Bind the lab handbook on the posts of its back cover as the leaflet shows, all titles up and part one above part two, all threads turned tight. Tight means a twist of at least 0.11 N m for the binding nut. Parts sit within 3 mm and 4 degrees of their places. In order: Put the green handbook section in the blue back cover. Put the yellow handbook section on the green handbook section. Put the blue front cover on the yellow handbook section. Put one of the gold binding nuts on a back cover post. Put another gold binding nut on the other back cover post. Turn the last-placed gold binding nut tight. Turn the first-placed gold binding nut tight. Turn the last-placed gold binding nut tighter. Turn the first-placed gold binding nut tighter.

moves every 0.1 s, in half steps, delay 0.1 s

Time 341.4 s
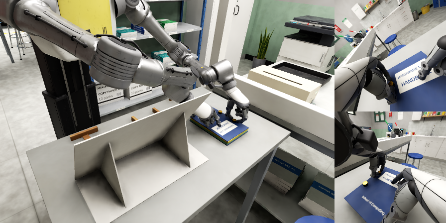C533 R550630438530585544581502441075t508488632i516610635m507547581r489543572e471544370 L582632440503600497427504568006t517466622i519434624m507453580r489456571e520589536

Li500505500
Lt501491498i501507496m500500499r500500499
L500500500t502482494i503514491m500500497r500500497
Lt502476491i504520487m500500496
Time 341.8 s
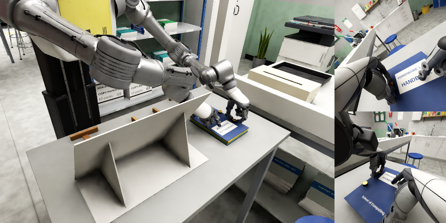C533 R550630438530585544581502441075t508488632i516610635m507547581r489543572e471544370 L582632439503600497427504568005t517466622i519437624m507453579r489456571e520589536

Lt502478492i503518490r500500497
Lt502480492m500500497r500500497
R496524501 Lt502479492m500500497r500500497
Lt502479491i503518489m500500497r500500497
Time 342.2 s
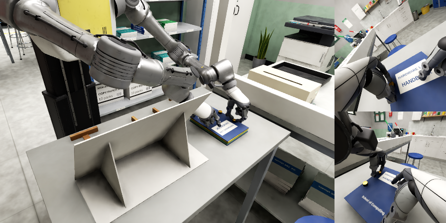C533 R550630438530585544581502441075t508488632i516610635m507547581r489543572e471544370 L582632440503600497427504568003t517465622i519438623m507453575r489456567e520589536

Lt502479491m500500497r500499497
Lt502479491m500500497r500499497
Lt502479491m500500497r500499497
Lt502479491m500500497r500499497
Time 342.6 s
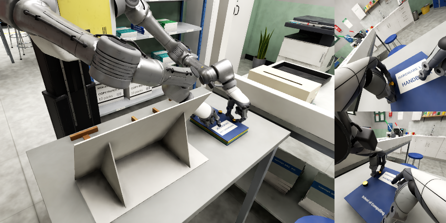C533 R550630438530585544581502441075t508488632i516610635m507547581r489543572e471544370 L582632440503600497427504568002t517464622i521438623m507453571r489455563e520589536

Lt502479491m500499498
Lt502479491m500499498r500499499
L499504498501502502500t502479491m500499499r500499499
L499502498501514502500t502479491m500499499
L499502498500528500500t502479491
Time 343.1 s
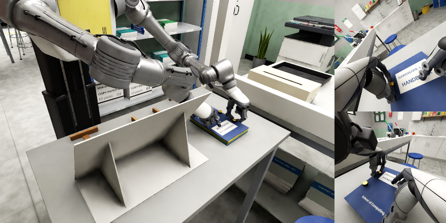C533 R550630438530585544581502441075t508488632i516610635m507547581r489543572e471544370 L582632440503600497427504568003t517464622i521438623m507452568r489454560e521589536

L499504498500536500500t502479491
Ri497488502 L500504497500538500500t502479492
L500504497500538500500t502479492i502518490
L502504499500538500500t502479491
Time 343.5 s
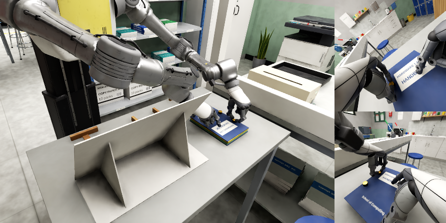C533 R550630438530585544581502441075t508488632i516610635m507547581r489543572e471544370 L582632440502600497444503583003t517464622i521438623m507451568r489454560e525583539

L502504499500538500500t502479491
L502504499500538500500t502479491
L502504499500538500500t503479491
L502504499500538500500t503479491
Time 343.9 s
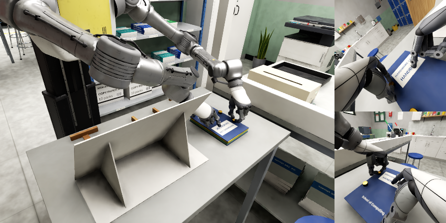C533 R550630438530585544581502441075t508488632i516610635m507547581r489543572e471544370 L582632439502600497467504594003t517464622i519438623m507451568r489454560e530576540

L500504497500538500500t503479491
L500504497501534502500t502484494i503514493
L499504498501522502500t501494499i501505498
Lt500501500i499500500
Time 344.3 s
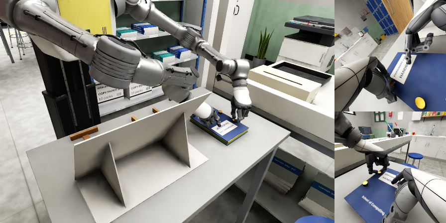C533 R550630438530585544581502441075t508488632i516610635m507547581r489543572e471544370 L583631439501600497492503600003t517464621i519438623m507451568r489454560e535569538

Li499499500
Lt500502500
Li500498500
L499504498500492500500t499503500i499496500
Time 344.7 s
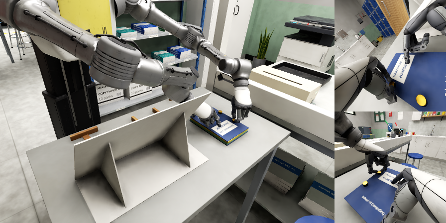C533 R550630438530585544581502441075t508488632i516610635m507547581r489543572e471544370 L582632439500600497496503600005t517465621i519437623m507451568r489454560e536569538

L500504500500456500500t499505500i499495500e465548509
L498502501500416500500t499505500i499495500
L496500501500394500500t500503500m500501503r500501503e423606490
L497496497500394497500t500500501i500498500m500502507r500502506
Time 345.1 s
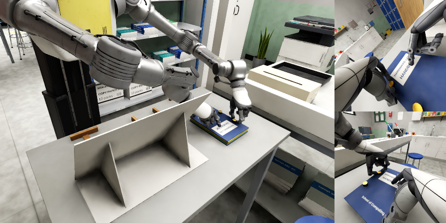C533 R550630438530585544581502441075t508487632i516609635m507547581r489543572e471544370 L582632440500600498467502594012t516470621i518432623m507451568r489454560e530577540

L499500498500430497500t500498501m500502508r500503507
L500500497499470496500m500501508r500502507
Lt500499500m500500506r500501505
Lr500500504
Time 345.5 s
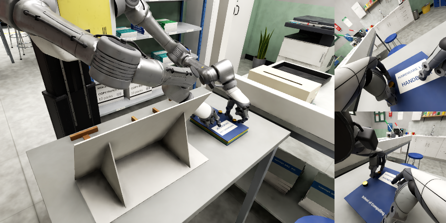C533 R550630438530585544581502441075t508487632i516609635m507547581r489543572e471544370 L582632440502600497425504567011t516469622i518430623m507454577r489457568e519591535

hold
hold
Li500499500
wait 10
L498500501501502502500
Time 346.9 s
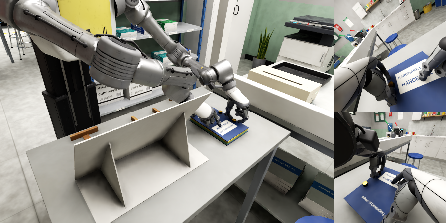C533 R550630438530585544581502441075t508487632i516609635m507547581r489543572e471544370 L582632440503600497426504567012t516469622i518429623m507453580r489457571e519591535

L498500501501504502500t500498500i499501500
Lt501495500i500504500
hold
Lt501495500i501504500
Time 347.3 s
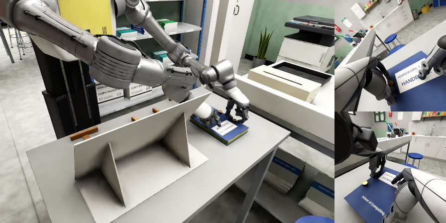C533 R550630438530585544581502441075t508487632i516609635m507547581r489543572e471544370 L582632440502600498427503568007t517466622i518431623m507453580r489457571e519590535

Lt500499500i500504500
Lt500501500i500504501
Lt500501500i500504501
Lt500498499i500501499
Lt501489497i501508496m500500499r500500499
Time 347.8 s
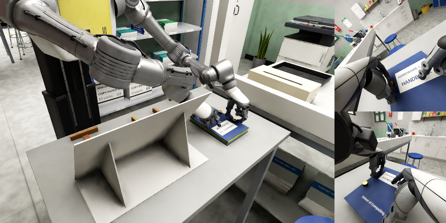C533 R550630438530585544581502441075t508487632i516609635m507547581r489543572e471544370 L582632440502600498427503568006t517466623i518435624m507453580r489457571e520590535

L499500498t502481493i503515491m500500497r500500497
Lt502477491i504520489m500500496
Lt502480492i504517491r500500497
Lt502480492m500500497r500500497
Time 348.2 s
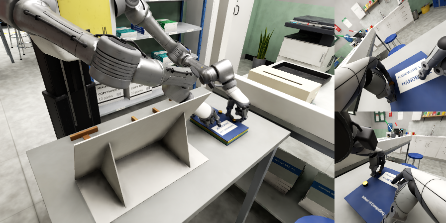C533 R550630438530585544581502441075t508488632i516610635m507547581r489543572e471544370 L582632440502600498427503568002t517463622i519437623m507453576r489457568e520590535

Lt502479491i500518490m500500497r500500497
Lt502478491m500500497r500500497
Lt502479491i493512493m500500497r500499497
Lt502479491i495514491m500500497r500499497
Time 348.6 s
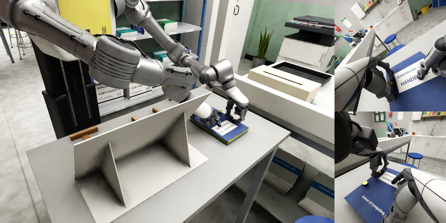C533 R550630438530585544581503441074t509488632i517610635m507547581r489543572e471544370 L581632440502600498427503568000t518462622i527441622m507453572r489456564e519590535

Lt502479491m500500497r500499497
Lt502479491m500499497
Lt502478490i499516490r500499498
L512500505500500497500t502478491
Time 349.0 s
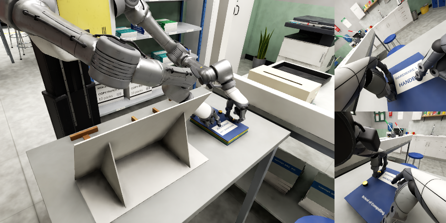C533 R550630438530585545581503441074t509488632i517610635m507547581r489543572e471544370 L581632439502600498427503568000t518462622i522441622m507453569r489455561e519591535

Ri496488502 L514500507500514497500t502478491m500499499r500498499
L512498508500528500500t502478491
L514498507500534500500t502479491i501508496
L515498505499536498500t502480491
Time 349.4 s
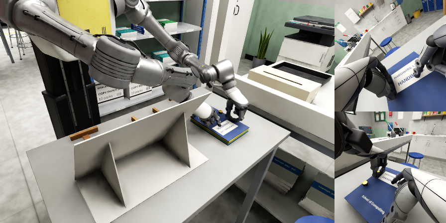C533 R550630438529585545581503441073t509490632i517610635m507547581r489543572e471544370 L580632439502600498436503577000t518459622i521448618m507452568r489453560e521589536

Ri495487502 L514498504499538498500t502480491
L515498503500538500500t502481491
L515498503500536500500t502481491i501508494
L515498503499534498500t502481491
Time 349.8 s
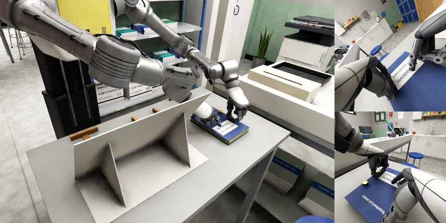C533 R550630438529585545581503441072t509490632i517610635m507547581r489543572e471544370 L580632439501600497458503591000t518459621i521448619m507452568r489453560e526581540

R493524501 L517496501499524498500t502481491
Ri495487502 Lt502482492
Lt501482492
Lt501482492
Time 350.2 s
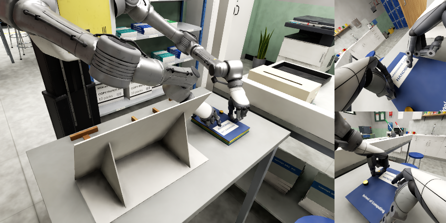C533 R550630438529585545581503441071t509492633i516610635m507547581r489543572e471544370 L581632439501600496471504596000t518458621i521447619m507452568r489453560e530576540

L500500500500500500500
Lt503483492
Lt504482491i502511493
Li502511493
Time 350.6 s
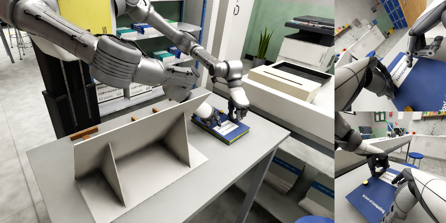C533 R551630438529585545581503441071t509491633i516609635m507547581r489543572e471544370 L581632439500600496471504596000t519457621i521446619m507452568r489453560e530577541

Lt503483491i502510493
Ri497488502
R492524499 L499500498i503511494
Lt504482492
hold
Li503512493
hold
Lt502481491i503513493
Lt504482492i503512493
Lt504483492
L499500498
Ri497488502 Lt503487493i502509494m500500501r500501501
Lt500499497i500497499m500502504r500502505
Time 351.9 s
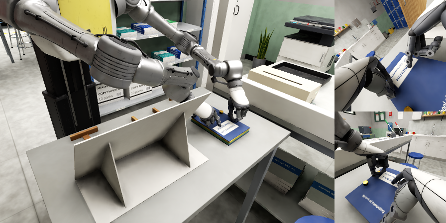C533 R550630438529585545581503441071t509491633i516609635m507547581r489543572e471544370 L580632439501600496471504596000t519456621i520446620m507452568r489453560e529577541

Lt498514501i498483503m500500506r500501506
Lt497519502i498478505m500501507r500503508
Lt497516502r500502507
Li499492502m500500506
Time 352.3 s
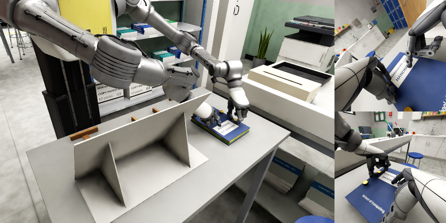C533 R550630438529585545581503441071t509491633i516609635m507547581r489543572e471544370 L580633439501600496471504596013t516470622i519428623m507453575r489456568e529577541

Lt500501500i499499500m500500505
Lt500499500i499501500
Li500502499
Ri497488502 Lt500499500i500502500
Lt500499500
Lt500499500i500501500
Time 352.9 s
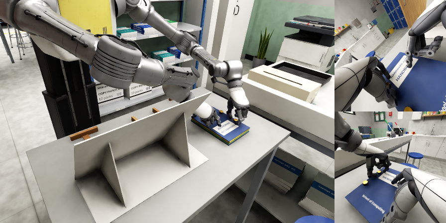C533 R550630438529585545581503441071t509491633i516609635m507547581r489543572e471544370 L580633439501600496471504596017t516473622i518426624m507453580r489457571e529577541

Lt500499500i500501500
Lt500499500
Lt500499500i500501500
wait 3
L500498500500494500500
L502498499500486500500
L502500499500478500500
L500500497500472500500
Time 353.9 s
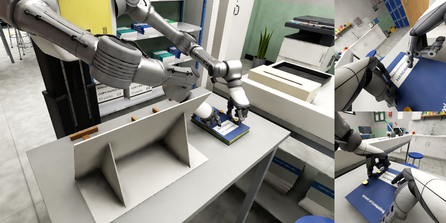C533 R550630438529585545581503441071t509491633i516609635m507547581r489543572e471544370 L581632439501600496465504594015t516471622i518427624m507453580r489457571e528579541

L497500500502470499500
L497500500502468499500
L499500498502466499500
L497500497502466499500
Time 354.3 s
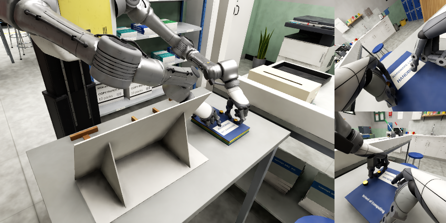C533 R550630438529585545581503441071t509491633i516609635m507547581r489543572e471544370 L581632440501600497445503584015t516471622i518427624m507453580r489457571e523585539

L499498498502470499500
L497500500502474499500
L497500500502480499500
L499500498500486500500
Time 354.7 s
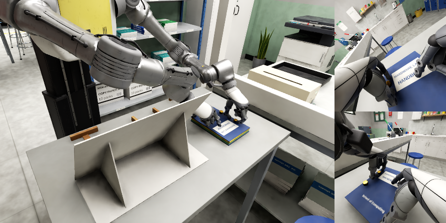C533 R550630438529585545581503441071t509491633i516609635m507547581r489543572e471544370 L581632440502600498431503572015t516471622i518427624m507453580r489457571e520589537

L499500498500492500500
hold
hold
hold
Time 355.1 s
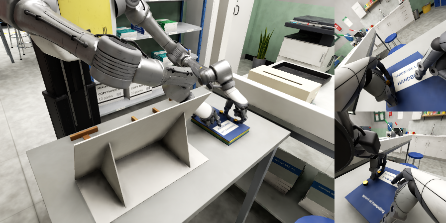C533 R550630438529585545581503441071t509491633i516609635m507547581r489543572e471544370 L581633440502600498426503567015t516471622i518427624m507453580r489457571e519591535

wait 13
L510496499500502500500
L521494500t500498500i500502500
L518494500500502500500t501495500i501505500
hold
